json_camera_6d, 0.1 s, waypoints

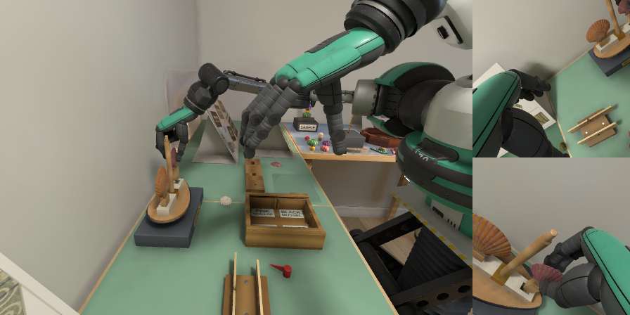R -162 -2 586, -3 92 40, -100 0 -7, 3, tips 15 38 125, 23 57 126, 7 56 125, -10 42 58, -22 41 52. L 77 -16 293, -3 91 41, 100 4 -2, 96, tips 15 12 123, 21 -106 124, 4 -106 125, -13 -107 122, -28 -104 102. Camera 406, 3 -91 -41
{"right": {"position": [-0.162, -0.002, 0.586], "rotation": [0.066, 0.397, -0.915, -0.997, 0.000, -0.072], "gripper": 0.003, "thumb": [0.015, 0.038, 0.125], "index": [0.023, 0.057, 0.126], "middle": [0.007, 0.056, 0.125], "ring": [-0.010, 0.042, 0.058], "little": [-0.022, 0.041, 0.052]}, "left": {"position": [0.077, -0.016, 0.293], "rotation": [0.029, -0.409, 0.912, 0.999, 0.036, -0.015], "gripper": 0.096, "thumb": [0.015, 0.012, 0.123], "index": [0.021, -0.106, 0.124], "middle": [0.004, -0.106, 0.125], "ring": [-0.013, -0.107, 0.122], "little": [-0.028, -0.104, 0.102]}}

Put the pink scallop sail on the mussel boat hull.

{"right": {"position": [-0.162, 0.000, 0.587], "rotation": [0.075, 0.386, -0.919, -0.997, 0.006, -0.079], "gripper": 0.001, "thumb": [0.016, 0.046, 0.122], "index": [0.023, 0.055, 0.125], "middle": [0.006, 0.052, 0.123], "ring": [-0.011, 0.042, 0.058], "little": [-0.021, 0.040, 0.052]}, "left": {"position": [0.077, -0.017, 0.293], "rotation": [0.029, -0.409, 0.912, 0.999, 0.037, -0.015], "gripper": 0.096, "thumb": [0.015, 0.012, 0.123], "index": [0.021, -0.106, 0.124], "middle": [0.004, -0.106, 0.125], "ring": [-0.013, -0.107, 0.122], "little": [-0.028, -0.104, 0.102]}}
